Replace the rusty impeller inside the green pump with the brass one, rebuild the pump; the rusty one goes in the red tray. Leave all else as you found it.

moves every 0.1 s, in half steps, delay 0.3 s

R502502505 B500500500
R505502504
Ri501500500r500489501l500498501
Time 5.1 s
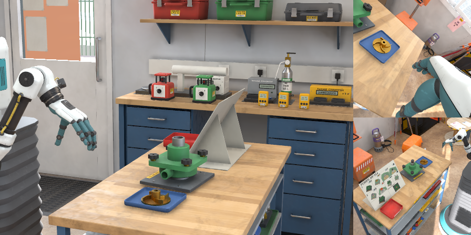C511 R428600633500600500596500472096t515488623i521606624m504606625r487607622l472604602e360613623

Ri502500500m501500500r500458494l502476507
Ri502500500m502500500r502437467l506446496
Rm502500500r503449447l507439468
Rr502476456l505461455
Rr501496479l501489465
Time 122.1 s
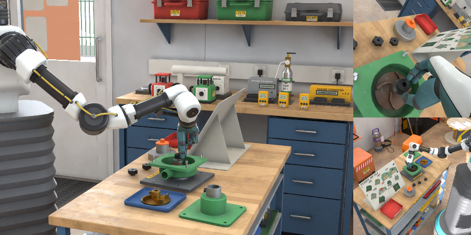C511 R511628706500600500502500600026t515525624i524566625m506567625r490540566l479539559e435588675

R450502523i499493498
R485502537t501499500i499498499m500494498
R529502539i500500501m500498499
R557502524i500501501
R562500498
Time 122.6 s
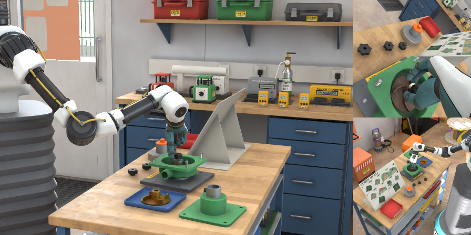C511 R500627705501600500502500600024t514527624i524566625m506568625r490540566l479539559e427593664

R548500483t494506499
R505500485t497509499m500500501
R465498492t499503500
R458500500t500501500
hold
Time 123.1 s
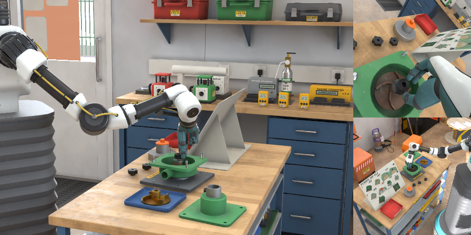C511 R511627706500600500502500600026t515525624i524566626m506566625r490540566l479539559e435588675

Rt501500500
Rt501501500i500498500m500498500
Rt502515496i499492498m500492497r500500498l500500499
Rt503528490i498486495m499486494r500500497l500500497
Rl501500497
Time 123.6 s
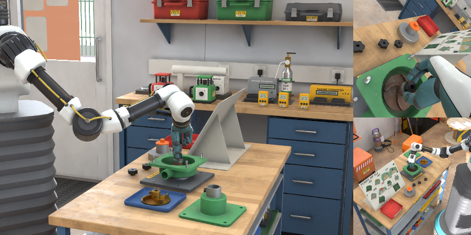C511 R505627706500600499502501600025t515527625i524567626m506567626r490540566l479539559e431591669

R501500504500496500500t502524492i499490497r500500497
R501498504500484500500r500500497l501501498
R501498504499470502500r500500497l500500498
R501496504499462502500r500500497l500500498
R501496504500460500500t501523492r500500497l500500498
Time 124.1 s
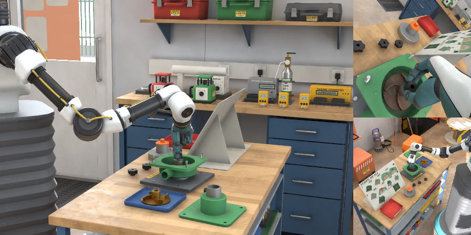C511 R505627705500600500500500600018t515530624i523562625m506564625r490540563l479539556e431591669

R500494506500460500500
R500492506500462500500t501522493i499491497m500489496r500501498l500501498
R500494506500476500500t501520493i499492497m500490496l500501498
Rt501519494i499493498r499501498
Rt501518494m500491496l500501499
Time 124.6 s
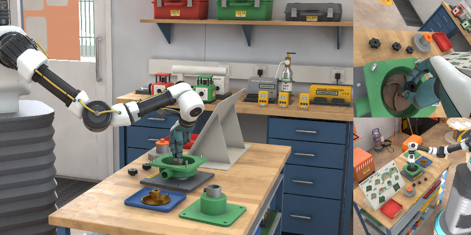C511 R505627705500600500468500595018t515530624i524562625m506564625r491540559l479540553e438586677

Ri499494498r499501499
Rt501517495m499491497r500502499
hold
R499500502t502518495m499490496
hold
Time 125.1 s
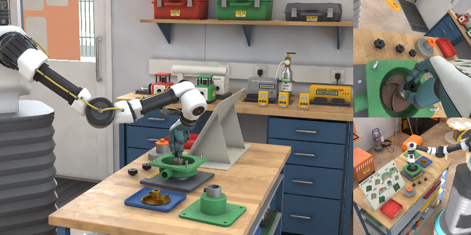C511 R505626706500600500461500592019t514530624i524562625m507565625r490541557l478541551e440584680

R497500501
hold
R499500502t502517495
hold
Rt502516495m500491496
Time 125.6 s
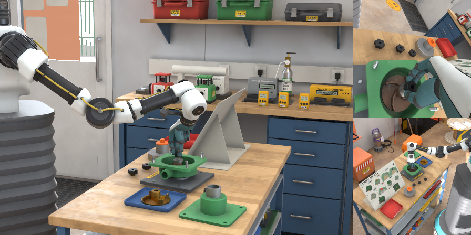C511 R505626706500600500461500592019t514530624i524562625m506565625r490543556l478541551e440584680

R499490504t502515495
R495474502m500491497
R481466500498504499500t502516495
R454470499498512499500t503519494i498493498m499490496
R431480498500518500500i498492498m499489496
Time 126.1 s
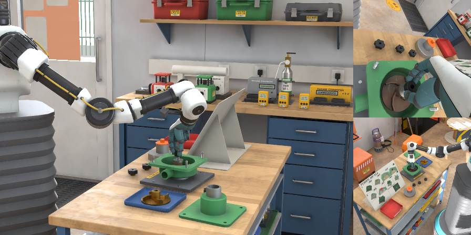C511 R505625706500600500461500592019t515530624i524562625m506565625r490543556l478541551e440584679

R410492497499522502500
R399506497501524503500
R399524499501524503500
R407542500501524503500
R413560502501522503500t502517494i499493497m500491496
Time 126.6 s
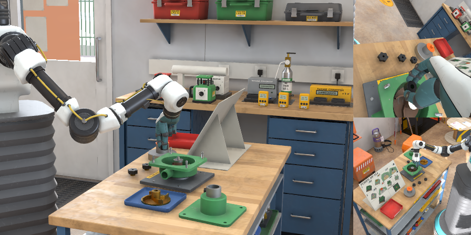C511 R490619704501600499474501596019t515530624i523562625m506565625r490543556l478541551e429591663

R421570503502520501500
R425576502500518500500t501516495i499493498
R434578501500516500500t502518495
R448574503499512502500t502520494i499491498m500489496
R469564504500508500500t502521493i499491497
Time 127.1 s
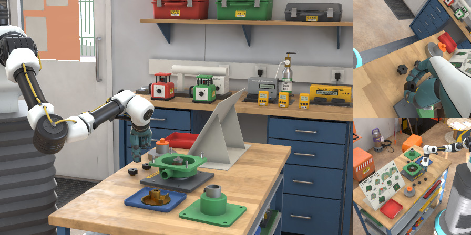C511 R467632703500600500493500600019t515530624i523562625m506565625r490543556l478541551e409591638

R488548504t502520494
R498534506t501513496i499494498m499492497
R501518504t500504499i500499500m500498499
R501508504t500499500i500502500m500501500
R501502504t500497500i500504500m500503500
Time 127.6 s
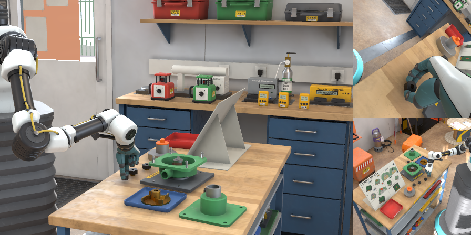C511 R457647702500600500502500600018t515530624i524562625m507565625r490543556l478541551e394597636

Rt500495500i500506500m500505500
Rt500492500i500509500m500508500r500498503l500499504
Rt500494500m500505500r500498506l500499503
Ri500504500r500499504l501498506
Rr500500502l501499504
